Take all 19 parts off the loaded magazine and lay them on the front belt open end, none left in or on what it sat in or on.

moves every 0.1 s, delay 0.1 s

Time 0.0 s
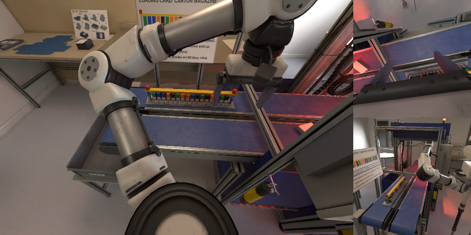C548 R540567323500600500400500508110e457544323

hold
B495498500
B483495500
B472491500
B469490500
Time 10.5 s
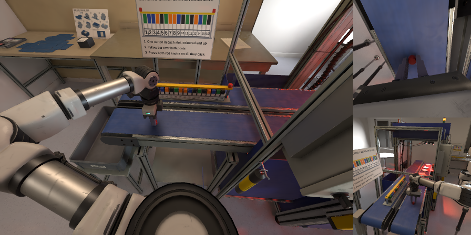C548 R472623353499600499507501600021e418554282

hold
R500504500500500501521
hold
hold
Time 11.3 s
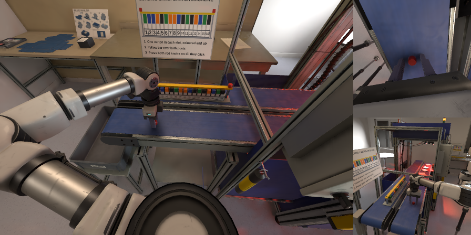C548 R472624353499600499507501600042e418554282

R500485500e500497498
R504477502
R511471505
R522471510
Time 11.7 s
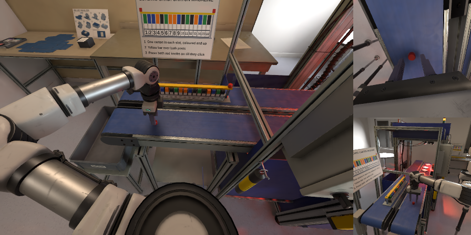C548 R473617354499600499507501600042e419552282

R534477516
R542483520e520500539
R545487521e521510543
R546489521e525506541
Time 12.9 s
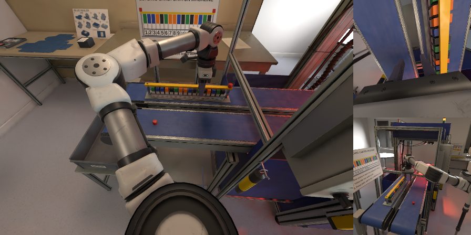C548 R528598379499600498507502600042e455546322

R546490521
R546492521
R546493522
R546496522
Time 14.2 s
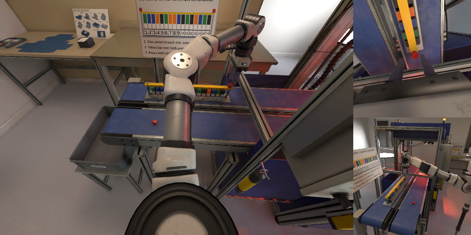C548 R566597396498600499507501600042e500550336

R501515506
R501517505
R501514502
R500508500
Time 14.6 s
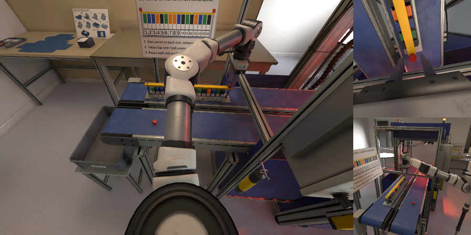C548 R566602398498600499507501600042e501552337

hold
hold
R500500500500500499460
R500500500500500499460
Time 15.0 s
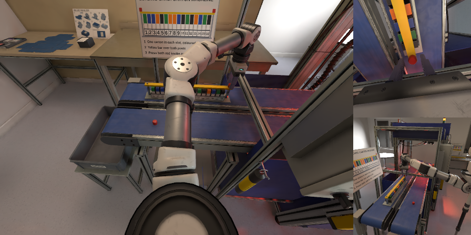C548 R566604398499600499507501600042e500553338

R500500500500500500460
hold
R500500500500500500472
hold
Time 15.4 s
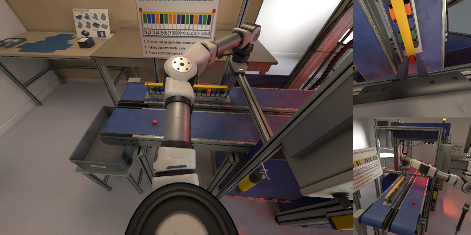C548 R566604398499600499507501600021e500553338

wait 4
R500497500
R500493500
R500489500
R500487499
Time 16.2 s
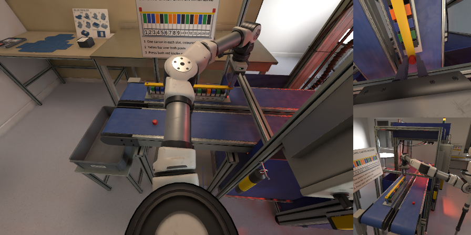C548 R566603398499600499507501600021e500553337

R500487500
R500487500
R500491500
hold
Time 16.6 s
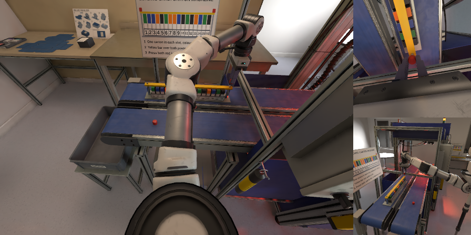C548 R566597398499600499507501600021e501550337

R500500500
hold
R499500499
R494501492
R487502484
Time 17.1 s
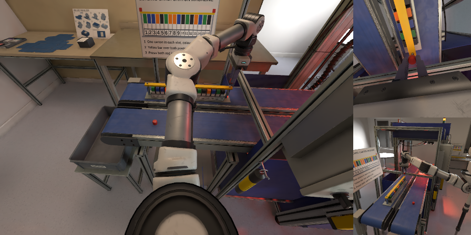C548 R566597398499600499507501600021e501550337

R478503475e460497497
R472504468
R469505463
R469505461499500501500
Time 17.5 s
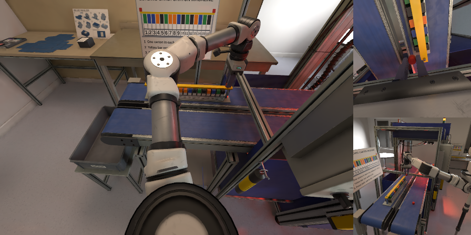C548 R558598388499600500507500600021e485548335

R468506461
R468506461
R468507461
R468509462
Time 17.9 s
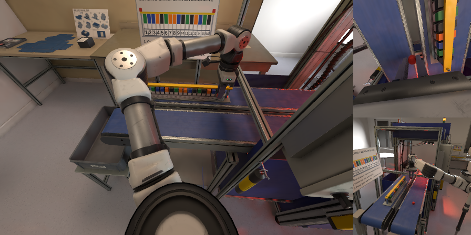C548 R543601369499600500508500600021e461544325

R469514463
R471520465e467507481
R477530472e472513486
R483537480e480517492
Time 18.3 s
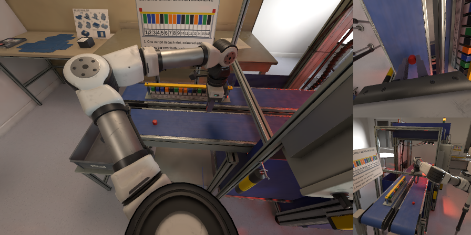C548 R530608354499600500507500600021e447547317

R491536489
R497530496500499500500
R499521500
R500514501
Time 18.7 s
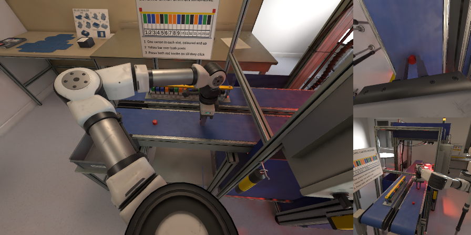C548 R527621350499600499507501600021e444552317

R500507500
hold
hold
R500504500499500500521
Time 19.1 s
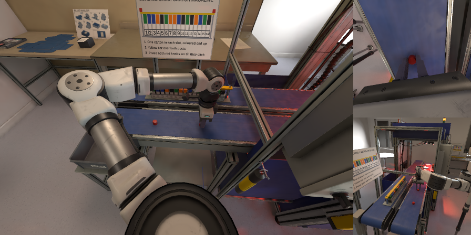C548 R527624350499600499507501600021e444553317

hold
hold
hold
hold
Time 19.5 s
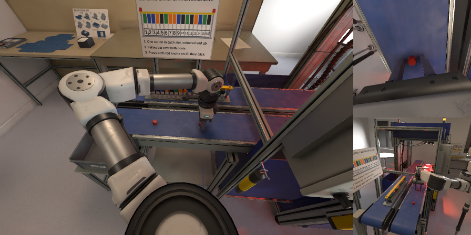C548 R527625350499600499507501600042e444553317

hold
R500494500
R500485500
R500474500
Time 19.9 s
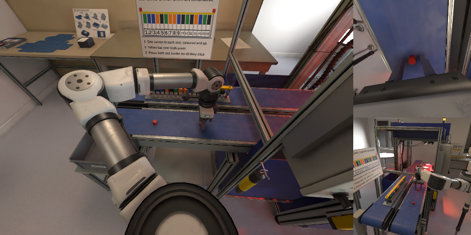C548 R527623350499600499507501600042e444553317

R500464500
R499458504500500500494
R497455510
R494462523
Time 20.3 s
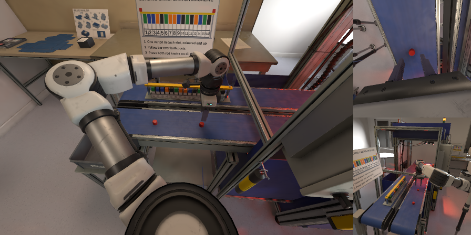C548 R526607351499600499507501600042e444546315

R490477539e508500507
R487491550e510508512
R485498554e512509514
R485499554501501500500
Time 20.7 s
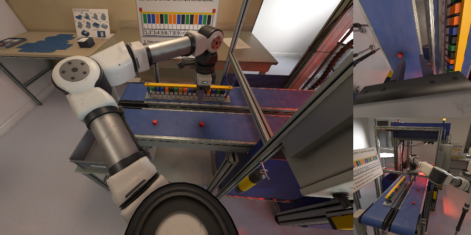C548 R521598371499600498507502600036e449545318

R485499554
R485500554
R486502552
R488507543
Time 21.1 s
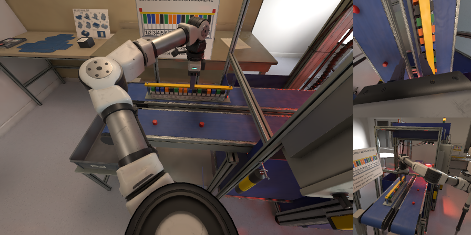C548 R515598391499600498507502600036e455548323

R493513528
R496513515
R498507506
R500502501
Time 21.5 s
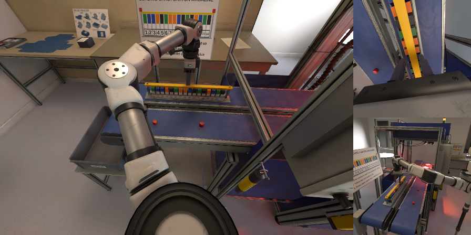C548 R512602402499600498507502600036e461552328

hold
hold
R500507500
R500513499
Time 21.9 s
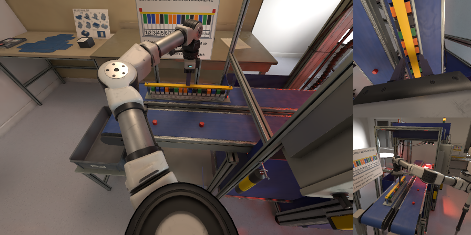C548 R512603402499600499507501600036e461552328

R500514499
R500511500
R500506500
hold
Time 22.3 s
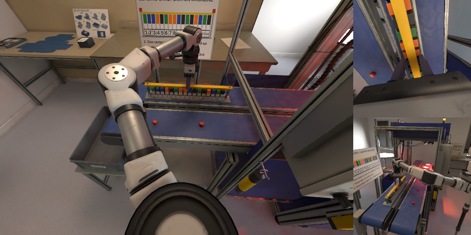C548 R512608401499600499508501600036e460554328

hold
R500500500500499500464
hold
hold
hold
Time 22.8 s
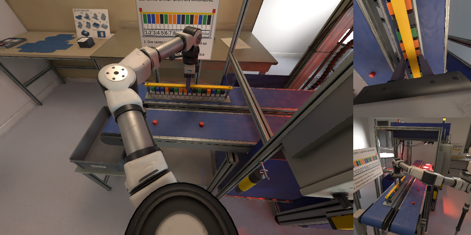C548 R512608401499600499507501600023e460554328

hold
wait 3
R500496499
R500492499
R500487499
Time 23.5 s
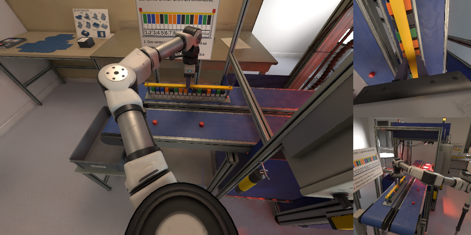C548 R512607401499600499507501600022e460554328

R500484499
R500481499
R500481499
R500488499
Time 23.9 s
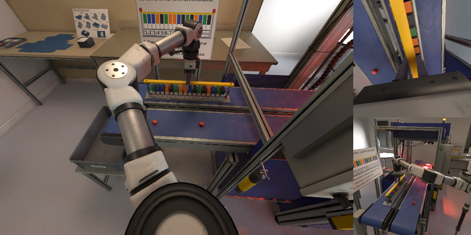C548 R512602401499600499507501600022e461551328

R501496500
hold
hold
R497501490
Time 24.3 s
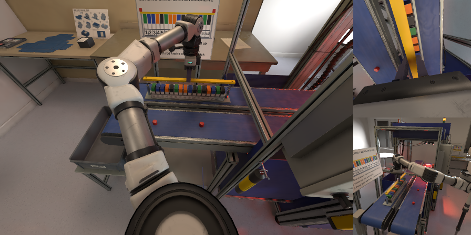C548 R512599401499600499507501600022e462550328

R495501479
R492501467
R490502458e467498478
R488503452
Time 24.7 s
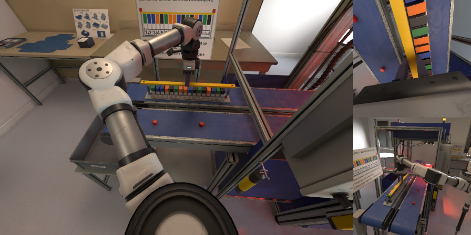C548 R510599391499600500507500600022e454549323

R488504451
R488503450
R488504450
R489504450
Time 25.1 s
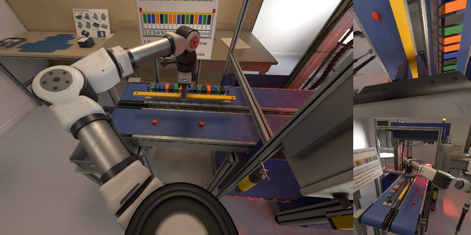C548 R505600370499600500507500600022e440547311

R489506450
R489513452e477504471
R490521457e479509474
R492532469e485515484
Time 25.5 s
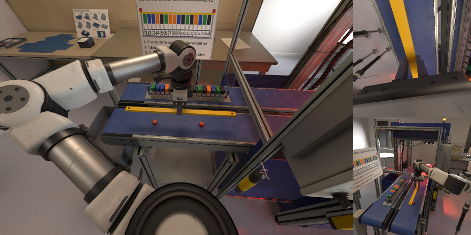C548 R500606347499600500507500600022e427548295

R495540482
R498539492499500500500
R499532497
R500521499
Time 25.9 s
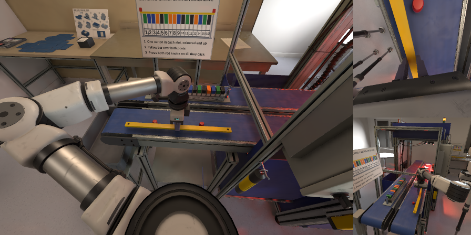C548 R499620342499600499507501600022e424553293

R500513500
hold
R500503500
hold
hold
R500504500500500500515
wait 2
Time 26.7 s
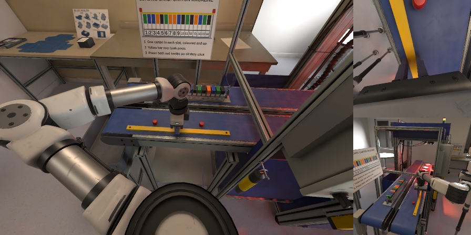C548 R499625342499600499507501600022e424555294

hold
hold
hold
R500495500
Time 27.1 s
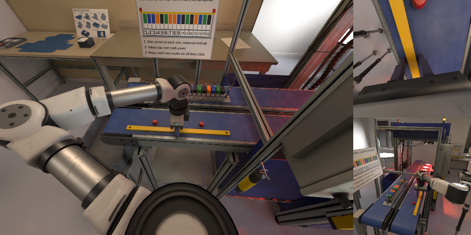C548 R499625342499600499507501600037e423556294

R500486500
R498476504
R495470510
R490471521500500500526
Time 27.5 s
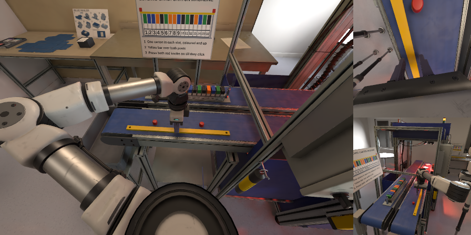C548 R498618343499600499507501600037e424553293

R484477533
R479482541e505502510
R477486543
R477488544
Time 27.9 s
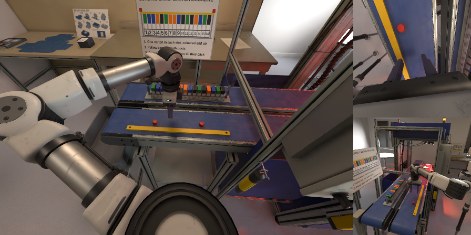C548 R491609358499600499507501600055e426551295

R477489544
R477489545
R477490545
R477491545
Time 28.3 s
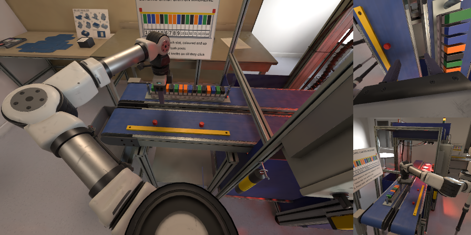C548 R481604377499600498507502600063e430551302

R476493546
R477496545
R478500544501500500500
R482506536
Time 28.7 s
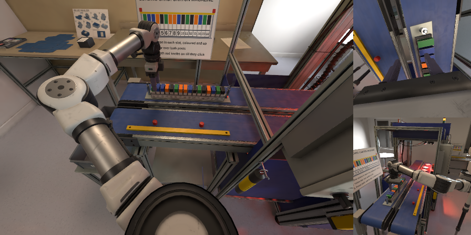C548 R471602396499600498507502600063e438553311

R488512522
R494512510
R498506504
hold
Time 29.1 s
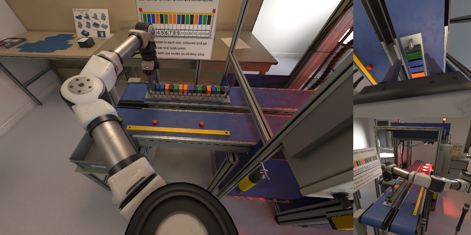C548 R466606404499600498507502600063e443556318

hold
R500501500
hold
R500502500
R500508500
R500515500
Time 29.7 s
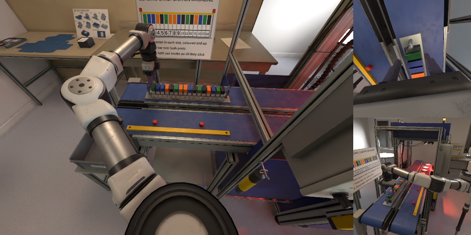C548 R466606404499600499507501600063e443556318

R500518500
R500515500
R500508500
hold
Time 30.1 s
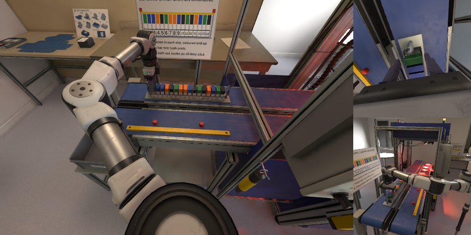C548 R466613404499600499507501600063e442559318

hold
R500500500500500500477
hold
hold
hold
